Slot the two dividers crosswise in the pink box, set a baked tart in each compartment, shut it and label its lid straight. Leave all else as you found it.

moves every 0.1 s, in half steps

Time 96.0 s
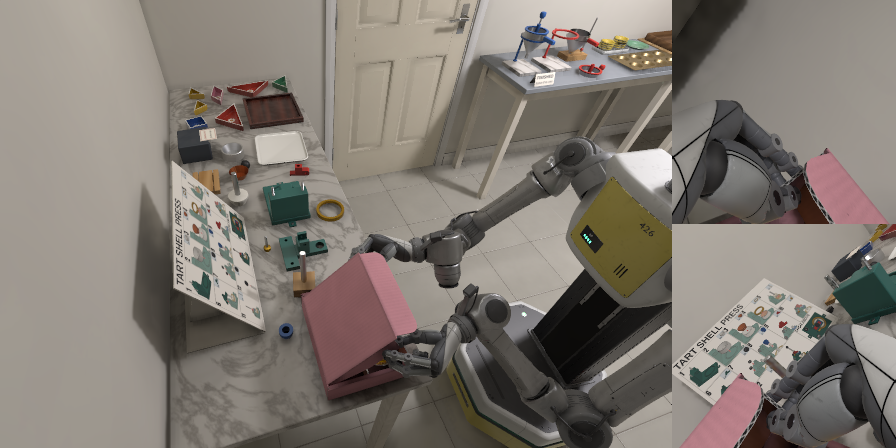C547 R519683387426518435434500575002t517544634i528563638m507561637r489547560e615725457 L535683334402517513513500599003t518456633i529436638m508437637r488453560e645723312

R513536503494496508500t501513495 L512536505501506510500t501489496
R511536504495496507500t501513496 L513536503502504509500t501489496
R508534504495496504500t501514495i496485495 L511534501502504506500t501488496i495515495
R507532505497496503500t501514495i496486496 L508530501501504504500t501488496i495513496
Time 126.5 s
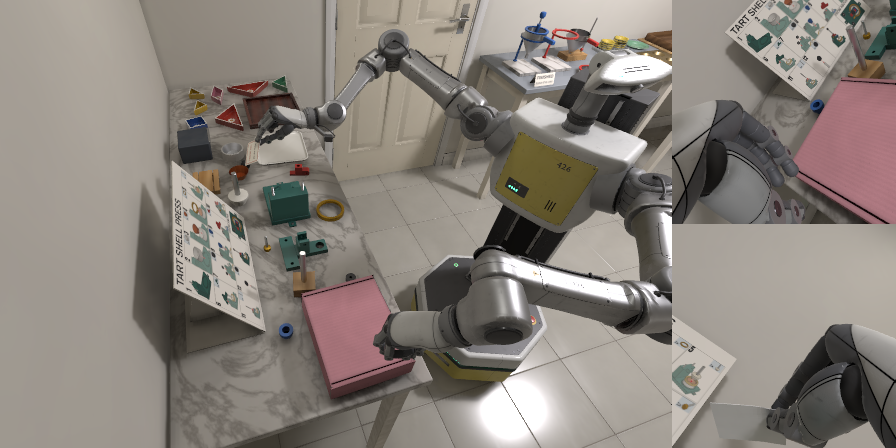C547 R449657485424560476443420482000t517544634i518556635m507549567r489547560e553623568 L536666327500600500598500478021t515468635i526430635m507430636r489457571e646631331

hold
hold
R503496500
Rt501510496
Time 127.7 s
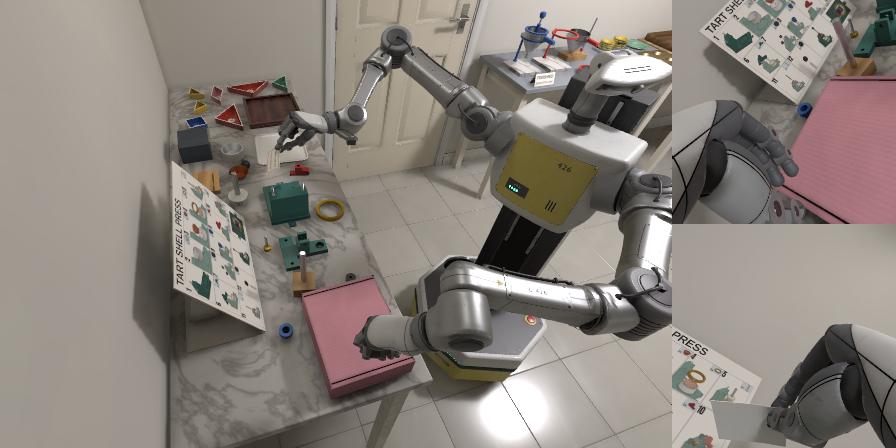C547 R467654470428561468440421484000t518545634i519557636m507549567r489547560e555620569 L527678332500600501596500471021t515468635i526430635m507431636r489457571e637638336

R583494425491492495500t501510496 L489516509498502501500
R579498420489492493500 L500504503
R576502416489490493500
R571506414491490495500e444588458
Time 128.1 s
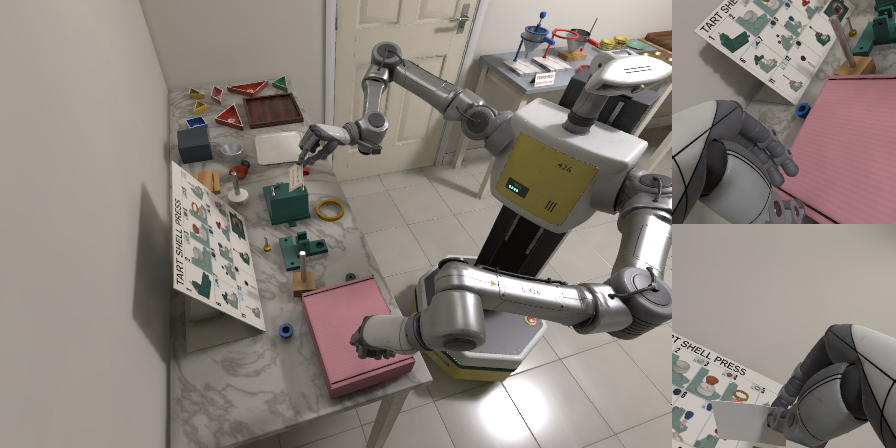C547 R484655453433562459438423486000t518545633i519557636m507549567r489547560e548631565 L526679333500600500595500470021t515468635i526430635m507431636r489457571e636639337

R566510411491492495500e437596438
R562512406492492494500e436600423
R561514405491490495500e441594414
R559516406491490495500e449588402
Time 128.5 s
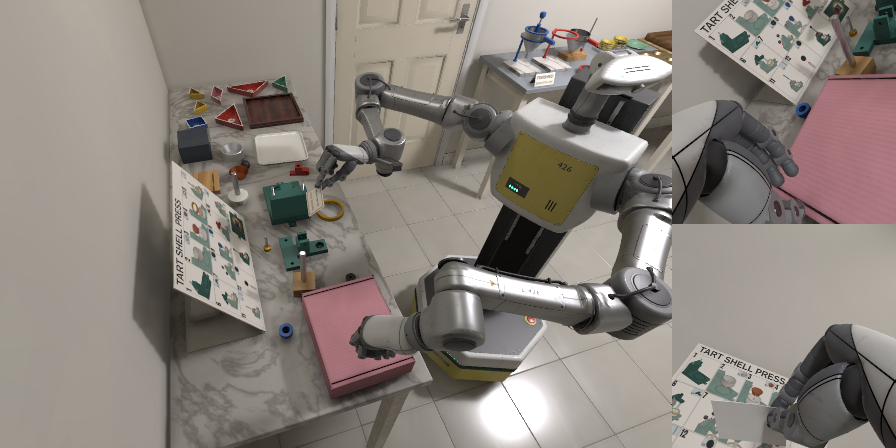C547 R496658433438562451435425487000t518545633i519557636m507549567r489547560e535650551 L526680333500600500595500470021t515468635i526430635m507431636r489457571e636639337

R559516406491492495500e455582397
R559514406491492495500e464574392
R558516407491492495500e473566390
R555518407491492495500e481560390
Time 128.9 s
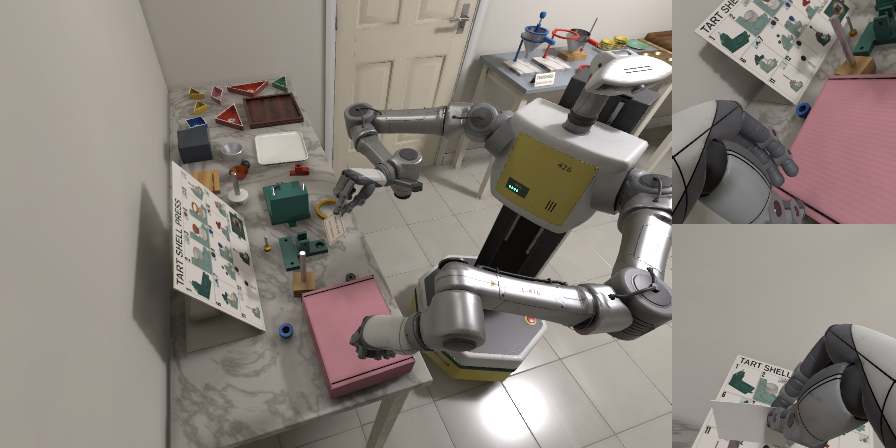C547 R508662412444560444433427488000t518545633i519557636m507549567r489547560e527666529 L526680333500600500595500470021t515468635i526430635m507431636r489457571e636639337

R547522406492492494500e489554394
R538524405491492495500e497550400
R527530407491492495500e504546411
R517534408491492495500e508542423
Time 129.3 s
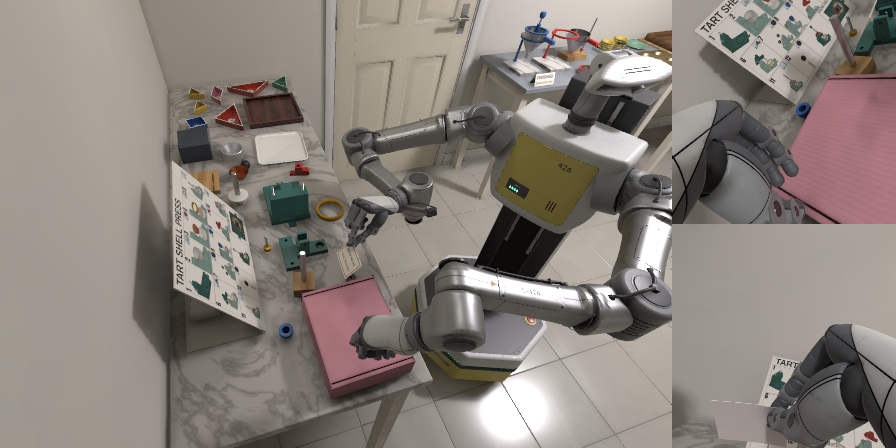C547 R515668392449559437431429489000t518545633i519557636m507549567r489547560e526677508 L526680333500600500595500470021t515468635i526430635m507431636r489457571e636639337

R508536410491492495500e512538430
R502540412491492495500e514534436
R499546418491492495500e516534445
R498548426492492494500
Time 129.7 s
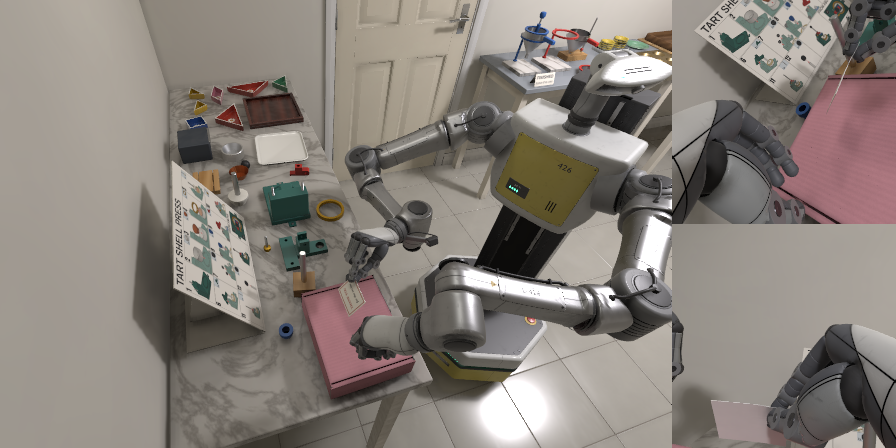C547 R516677373455557431428431490000t518545633i519557636m507549567r489547560e529684493 L526679332500600500595500470021t515468635i526430635m507431636r489457571e636639337

R496542446493494495500
R496532467496496498500
R498518486497498500500
R500506497
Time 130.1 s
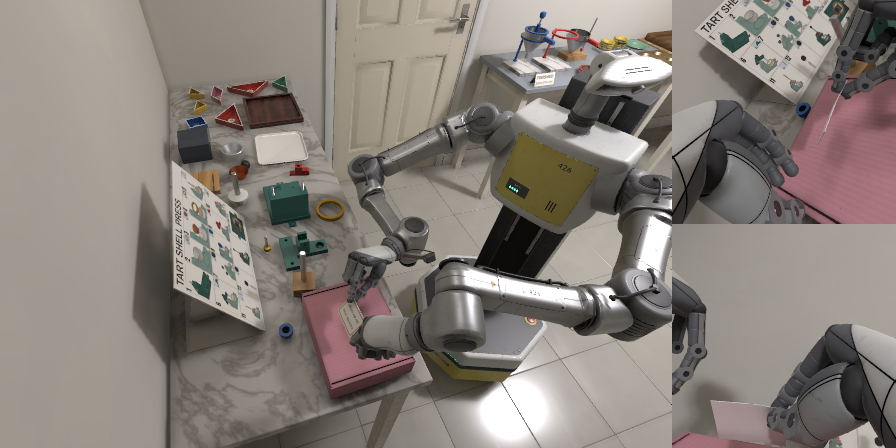C547 R515683366458556428428432490000t518545633i519557636m507549567r489547560e531689488 L526679332500600500595500470021t515468635i526430635m507431636r489457571e636639337

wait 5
R501498502
hold
hold
R500514503496498498500
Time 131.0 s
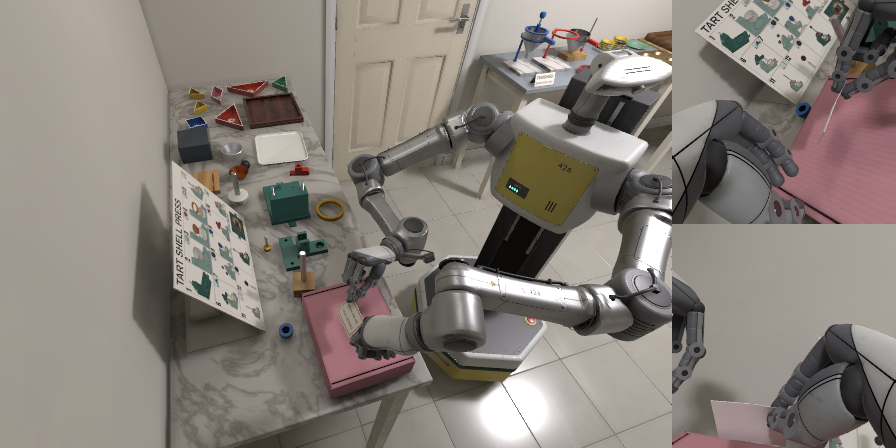C547 R515683366458555428428432490000t518545633i519557636m507549567r489547560e532689488 L526679332500600500595500470021t515468635i526430635m507431636r489457571e636639337

R498530504493498498500e507518512
R500534503493498501500e508518509
R501528502 L501500504
R508524504 L497506515500492497500
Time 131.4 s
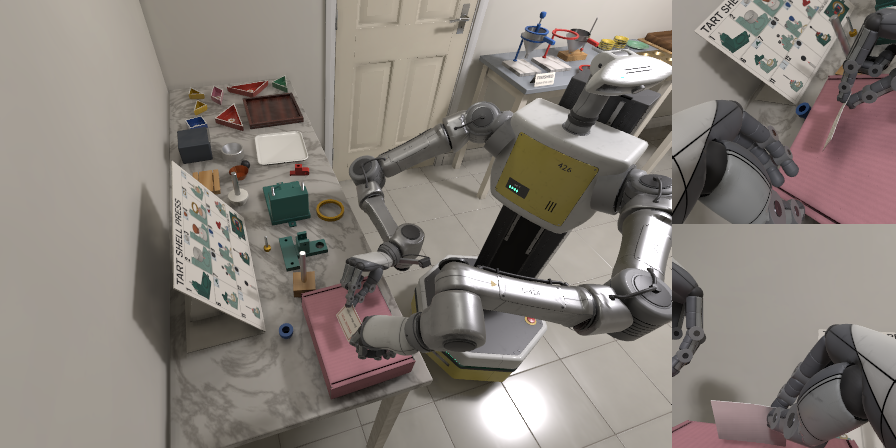C547 R514690366459553426427432492000t518545633i519557636m507549567r489547560e533693491 L526680333500600500595500470021t515468635i526430635m507431636r489457571e636639337

R514520504 L492512528499484493500
R516518507 L486520543498476488500
R516518507 L481524552498470486500e468490530
R514518507 L479528556498466486500
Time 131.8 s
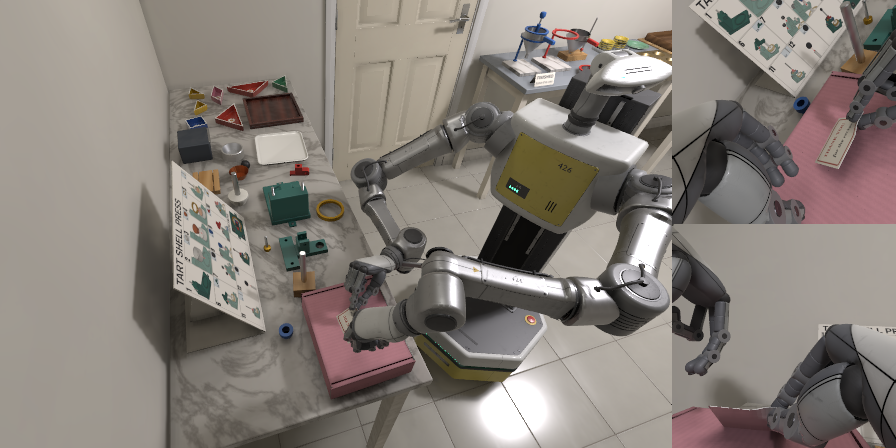C547 R517694368459553426427432492000t518545633i519557636m507549567r489547560e535696491 L523684340508600500599492486021t515468635i526430635m507431636r489457571e632638340

R512516505 L481528555498466486500
R510510502 L481530552498468486500
L483532548498470488500
L489538533499480493500
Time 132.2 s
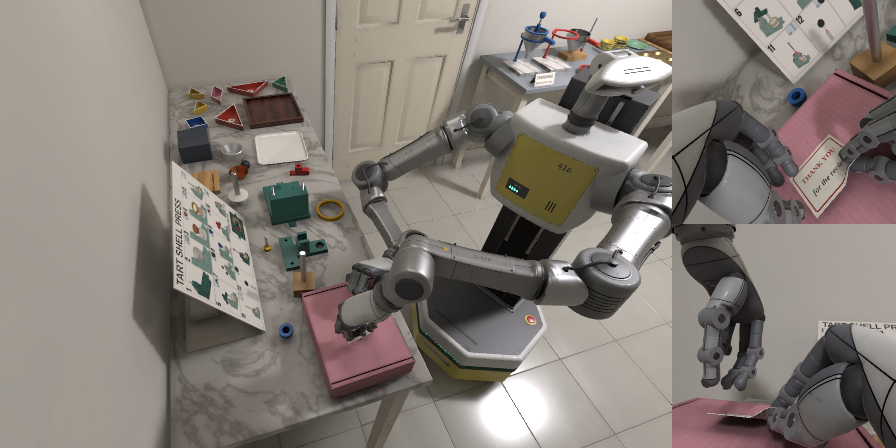C547 R519697368459553426427432492000t518545633i519557636m507549567r489547560e536698492 L519691351518598502598482510021t515468635i526430635m507431636r489457571e624637348

L497538515
L503532503500498500500
L504522499
L504512499
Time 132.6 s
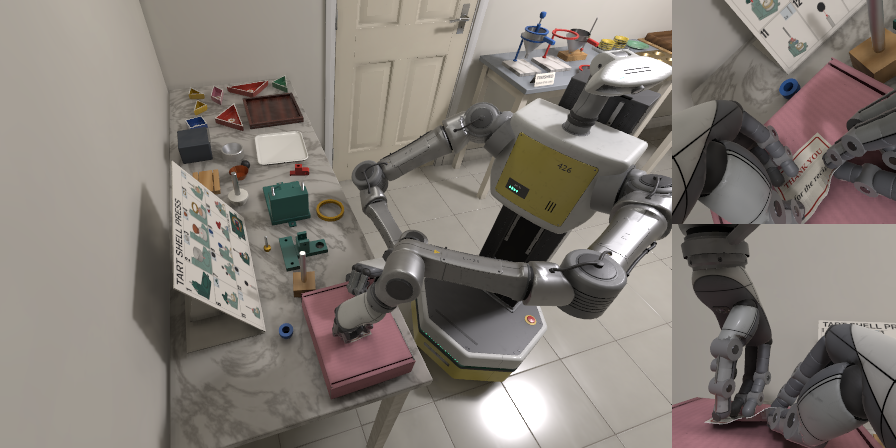C547 R519697368459553426427432492000t518545633i519557636m507549567r489547560e536698492 L518698353519598503597481514021t515468635i526431635m507431635r489457571e623641349

hold
Lm500499500
Li500498501
Rt502508497i500493497
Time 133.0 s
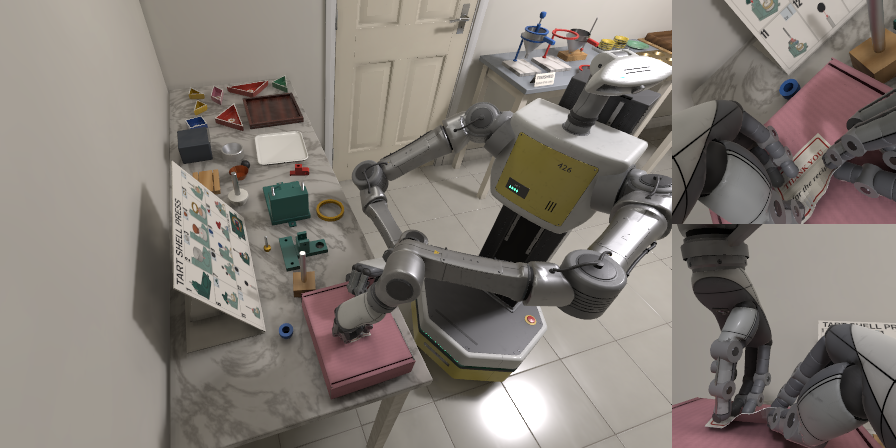C547 R519697368459553426427432492000t518545633i519557636m507549567r489547560e536698492 L518698353518598503597481514020t515468635i526432635m507431635r489457571e623641349

R500496500t501503499i500498499 Li500497501m500498500
Rt500499500i500501500
R498496501 Lm500499500
R497494500t500499500i501501500 Li500496502
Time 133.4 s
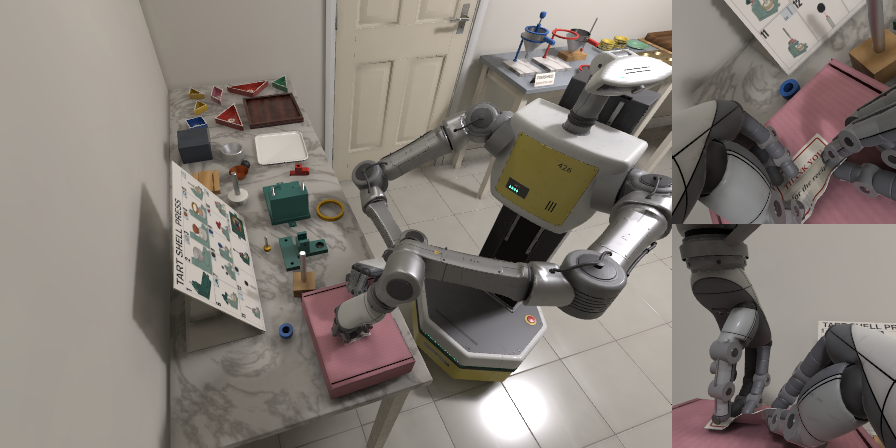C547 R518696368459553426427432492000t517544634i518558636m507549567r489547560e536698492 L518698353518598503597481514021t515468635i525432635m507430635r489457571e623641349

R497492500t500499500i500501500
R497494500t500497500i500503500
Rt499493500i499507500m500499503r500499503 Li501495501
R501496502t499492500i499507500m500499505r500497506
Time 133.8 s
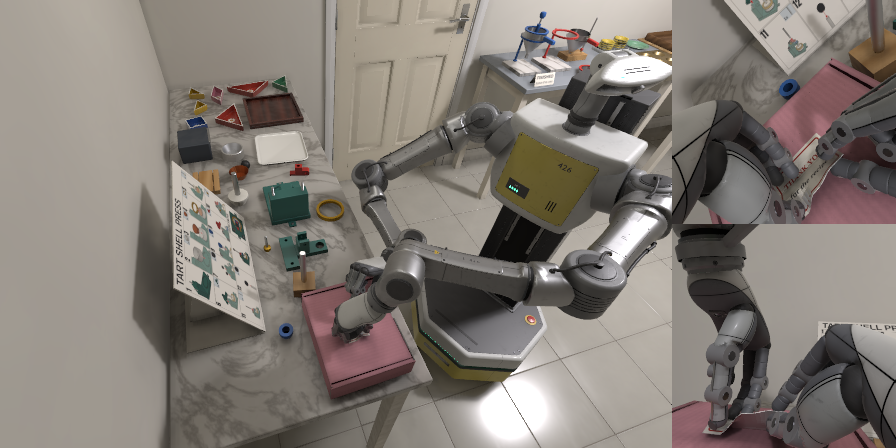C547 R517696368459553426427432492000t517540634i518561635m507548568r489547561e535697492 L518698353518598503597481514021t515468635i525432636m507430635r489457571e623641349

R503496503t499492500m500499509r500497507
Rt499494500i499502500r500498507 Li501495501
R504498505r500499505 Li501494501
R505496503t500499500i499500500m500500502
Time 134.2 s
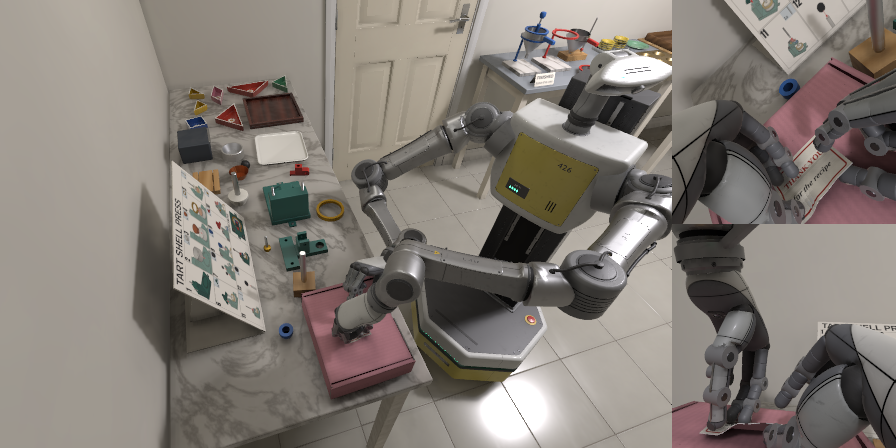C547 R517696368459553426427432492010t515531634i517566635m507547577r489543569e535697492 L518698353518598503597481514021t515468635i526432635m507430635r489457571e623641349

R505496503t500501500m500500502r500500502 Lm500501500
R505496503t500502500m500500502e496492501
R505496506t501503500m500500502 Li501493501
Rt501504499m500500502
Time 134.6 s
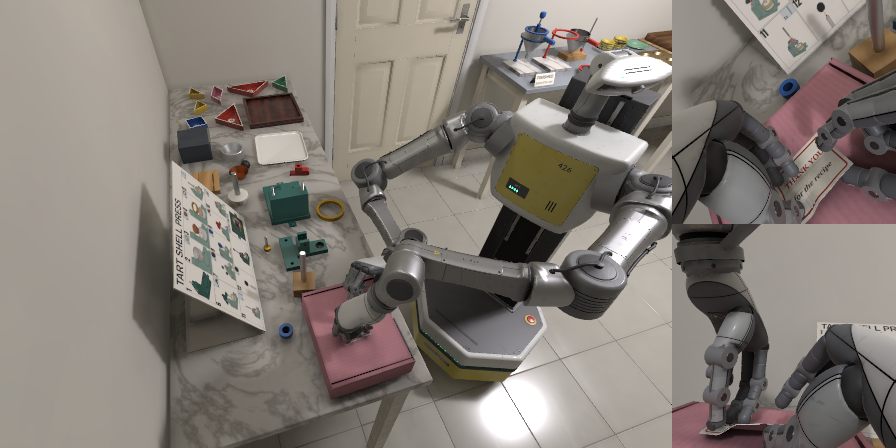C547 R518695369459552426428432492009t515531635i517566635m507547579r489543571e535697492 L518698353518598503597481514021t515468635i526431635m507431635r489457571e623641349

Li500494501
R504496502t501503499
R505496503t500503500
hold
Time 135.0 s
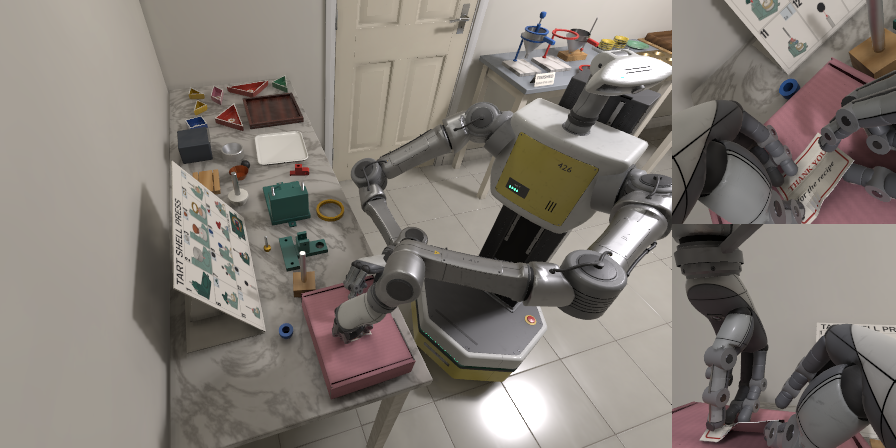C547 R518695369459553426427432492006t516534634i517566635m507547580r489543571e535697493 L518698353518598503597481514022t515468635i525429635m507431635r489457571e623641349

R503498503
R503498503 Li501496502
hold
R504496502 Lt500500499
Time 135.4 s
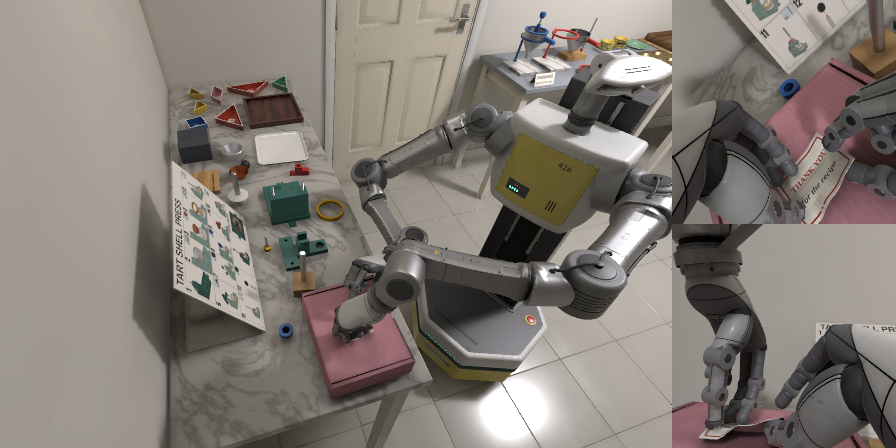C547 R518695370459553426427432492005t516535634i517566635m507547580r489543571e535697493 L518698353518598503597481514022t515468635i525430636m507431635r489457571e623641349

R505496503 Li501496501
Rt500501500
R504496505t500501500
Lt500500501
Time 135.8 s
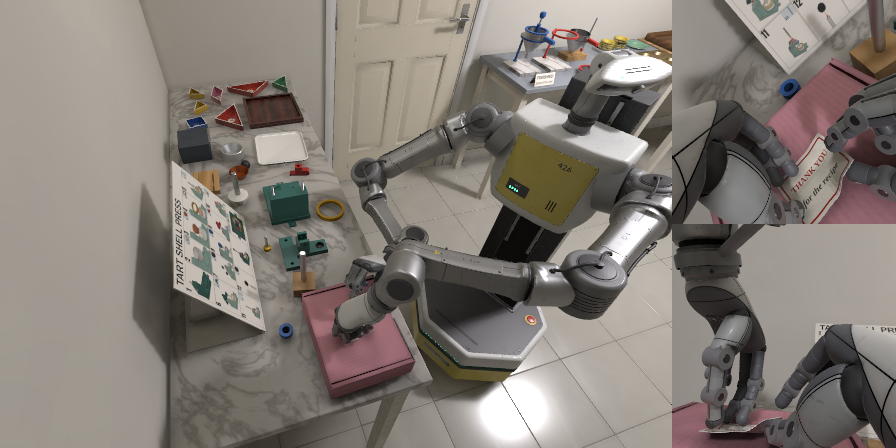C547 R519695370459553426427432492004t516536634i517566635m507547580r489543571e535697494 L518698353518598503597481514022t515468634i526430636m507431635r489457571e623641349

R504498502
hold
R504498502t500499500
R503496503
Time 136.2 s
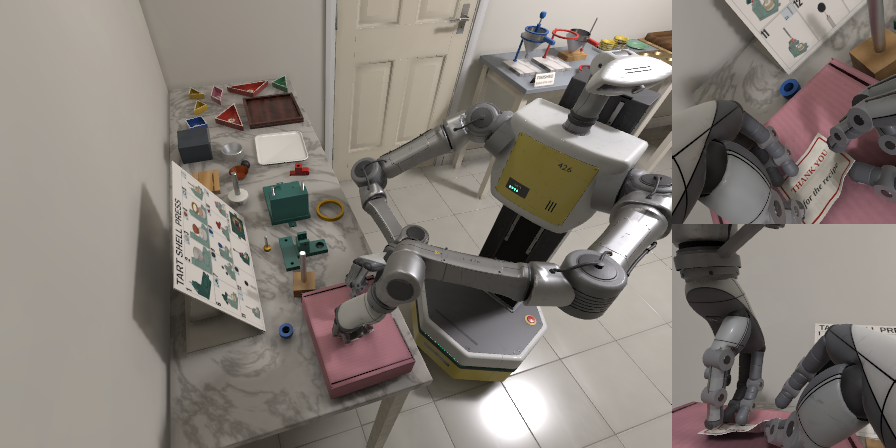C547 R519695371459553426427432492004t516536634i517566635m507547580r489543571e535697494 L518698353518598503597481514022t515468635i526430636m507431635r489457571e623641349

R503494513
R504492523 Li501496500
R501488536
R496482548e490486545
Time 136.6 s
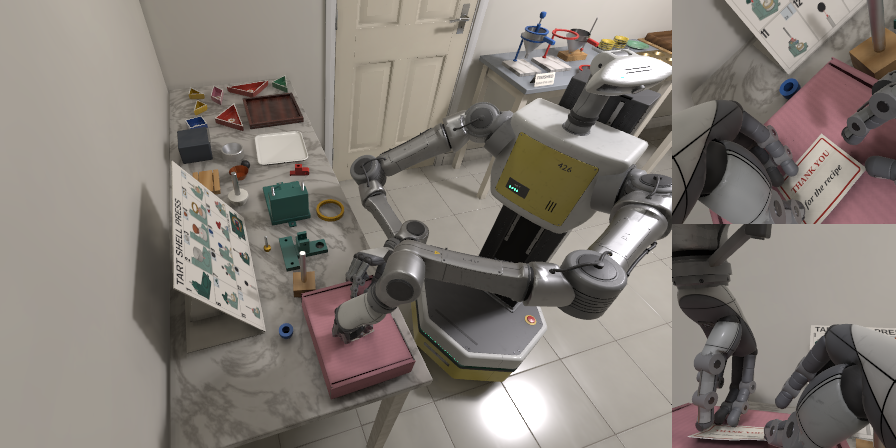C547 R519693375459553426427432492005t516535634i517566635m507547580r489543571e534696498 L518698353518598503597481514022t515468635i526430635m507431635r489457571e623641349

R489476564e487476563 Li500497501
R480470576e486470577
R479470578e490468579
R481472571e494466573
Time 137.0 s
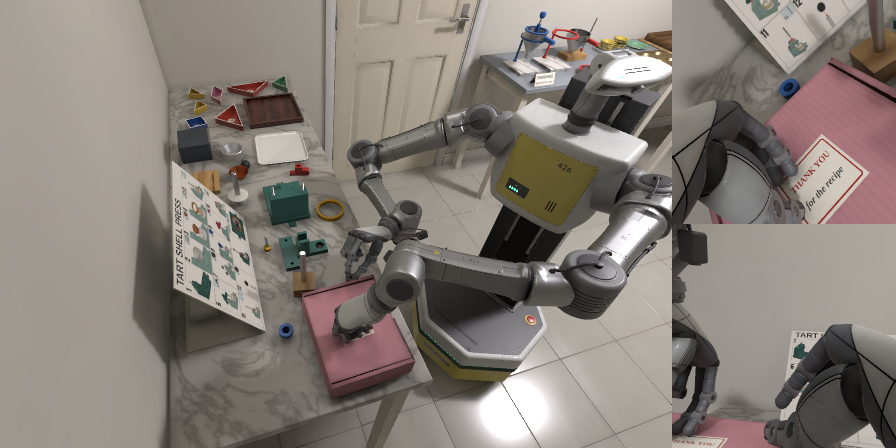C547 R516688390459553426427432492005t516535634i517566635m507547580r489543571e532691514 L518698353518598503597481514022t515468635i525430635m507431635r489457571e623641349

R488478554
R492484538
R495492519 Li501498501
R500496506
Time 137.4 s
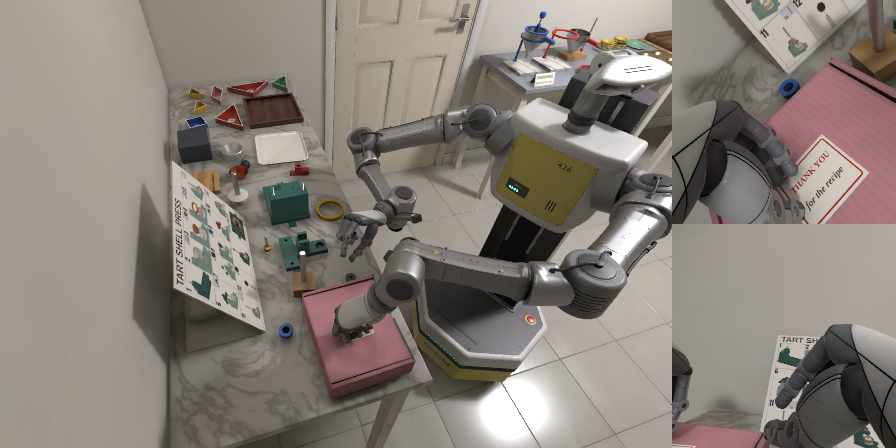C547 R513685399459553426427432492005t516535634i517566635m507547580r489543571e532686523 L518698353518598503597481514022t515468635i525430635m507431635r489457571e623641349

hold
hold
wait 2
R503498497
hold
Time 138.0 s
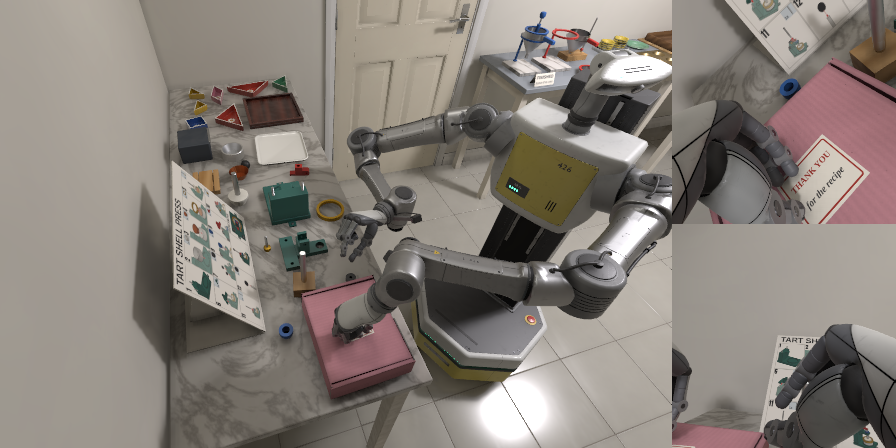C547 R513684399459553426427432492005t516535634i517566635m507547580r489543571e532686523 L518698353518598503597481514022t515468635i526430635m507431635r489457571e623641349

hold
hold
R501502483502500496500
R500508463502500493500
R501514442504500489500e494510440
